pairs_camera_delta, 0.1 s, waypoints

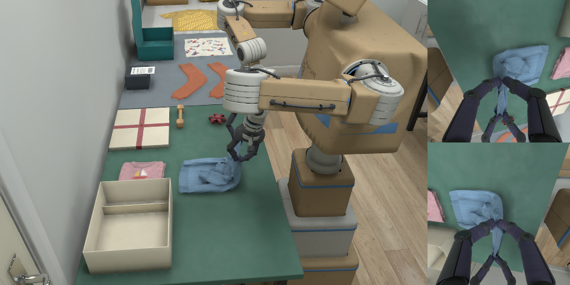R 86 -21 1298, -17 88 45, 98 13 12, 0, tips 0 -13 146, 0 4 147. L 88 52 1200, -18 69 70, -98 -14 -12, 0, tips 0 15 145, 0 -2 146. Base. Camera 1694, -1 -80 -60

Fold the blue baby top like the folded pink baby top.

R: position x=-40 y=-3 z=-2 rotation rx=-0.4 ry=-2.5 rz=+3.3 grip=+1 thumb thumb_x=+0 thumb_y=+17 thumb_z=-7 index index_x=+0 index_y=-23 index_z=-13 | L: position x=-40 y=-2 z=-2 rotation rx=-0.1 ry=-2.3 rz=+3.3 grip=-1 thumb thumb_x=+0 thumb_y=-14 thumb_z=-6 index index_x=+0 index_y=+20 index_z=-12 | base forward=+0 left=+0 turn_left=+0.0
